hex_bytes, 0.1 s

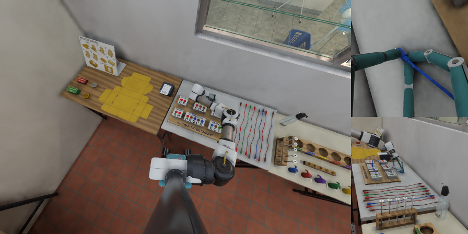R 369 1091 605, 65 76 5, -75 65 -7, 9, tips 0 -22 201, 7 0 200, -4 1 199. Base. Camera 1107, 0 93 36, 100 0 0

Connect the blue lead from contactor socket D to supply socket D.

800800800800800800F0580080080080D81A8007F3826800800800800
